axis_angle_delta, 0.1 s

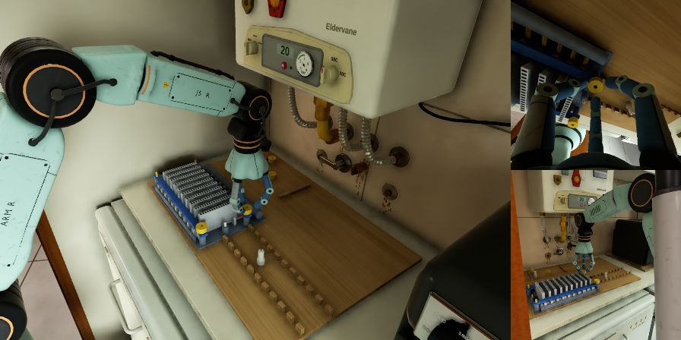R 487 19 79, -1 0 -100, -8 -100 0, 32, tips 0 -24 147, 21 12 146, -21 12 147. Base. Camera 119 -526 580, 50 69 -53, 82 -58 1

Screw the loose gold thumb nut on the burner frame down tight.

position: -0.1 0.0 -1.0; gripper: 3.2; thumb: 0.0 0.0 0.0; index: 0.0 0.0 0.1; middle: 0.0 0.0 0.0
base: 0.0 0.0 0.0
